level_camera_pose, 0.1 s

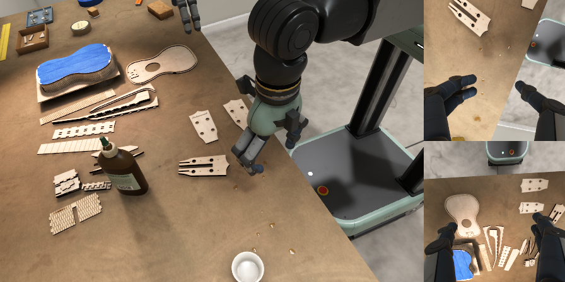R -107 335 686, 0 100 0, 35 0 -94, 126, tips 0 -75 146, 12 74 147, -12 74 147. L 61 422 305, 0 100 0, 84 0 54, 64, tips 0 45 144, 12 -37 138, -12 -37 138. Camera 561, -8 77 63, 99 11 0
R473584422500600500535500406126t500500500i500500500m500500500 L515605326500600500584500554064t500500500i500500500m500500500

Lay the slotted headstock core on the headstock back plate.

L506609331500600500599500511056t500493493i500502498m500502498
